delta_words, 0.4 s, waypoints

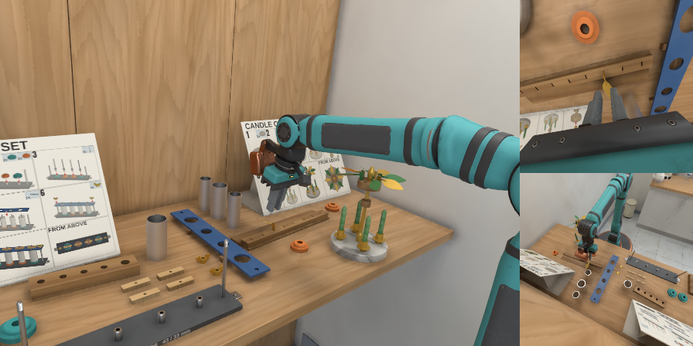R 74 425 994, -16 97 16, -73 0 -69, 16. Camera 517, 3 32 95, 100 -8 0

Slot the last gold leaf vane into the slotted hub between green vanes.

R left 1 down 43 tipaway 0
